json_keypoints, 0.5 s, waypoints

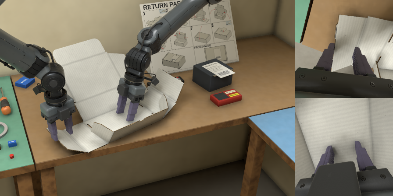R 193 -32 18, 2 27 -96, 100 -6 0, 51. L 198 228 55, 0 -5 -100, -5 -100 5, 44. Base. Camera -847 821 917, 63 -58 -53, -67 -74 2
{"right": {"points": [191.5, -64.1, 133.4, 158.2, -29.5, 17.9, 228.7, -33.7, 18.0]}, "left": {"points": [198.4, 234.7, 174.6, 196.4, 196.6, 56.4, 199.6, 260.0, 53.0]}, "base": [0.0, 0.0, 0.000]}

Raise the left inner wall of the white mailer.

{"right": {"points": [191.0, -65.1, 125.3, 158.2, -29.4, 9.9, 228.7, -34.0, 10.1]}, "left": {"points": [195.4, 197.8, 192.4, 192.4, 157.5, 75.2, 196.5, 219.4, 70.3]}, "base": [0.2, -0.3, -0.001]}
